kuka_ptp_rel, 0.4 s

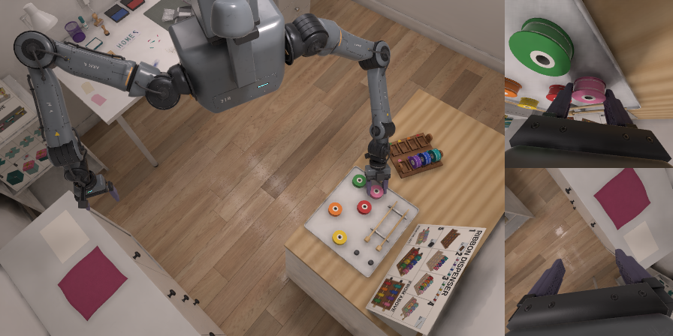R joints 39 134 -81 127 -39 3 -88, 150 -613 350, 13 -11 -99, -5 -99 11, 94. L joints -1 57 -39 84 -15 -11 53, 434 415 36, 55 -17 -82, 33 94 3, 57. Torso joints 767. Base. Camera 796 -177 1472, -43 9 -90, 38 92 -9

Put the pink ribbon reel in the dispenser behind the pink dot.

R: PTP_REL {A1 -0.01, A2 0.19, A3 0.16, A4 0.03, A5 -0.12, A6 0.18, A7 -0.01}
L: PTP_REL {A1 1.08, A2 7.65, A3 -1.54, A4 13.20, A5 -2.46, A6 -13.92, A7 -1.26}
L: GRIP(51.5)
SET_torso({t1 -1.3})
